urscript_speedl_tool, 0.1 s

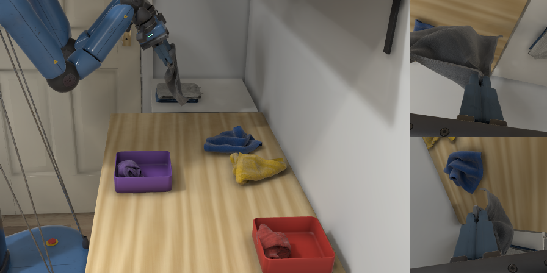R -107 505 1646, 49 87 10, -87 49 1, 4. L -123 505 1805, 49 87 6, -13 1 99, 4. Base. Camera 1590, 1 43 90, 100 -3 0

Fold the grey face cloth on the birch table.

speedl(in_tool([0.000, 0.000, 0.000, 0.00, 0.00, 0.00]), a=5) # right
rq_move(243) # right
speedl(in_tool([0.000, 0.000, 0.000, 0.00, 0.00, 0.00]), a=5) # left
rq_move(252) # left
set_base([0.000, 0.000, 0.00])
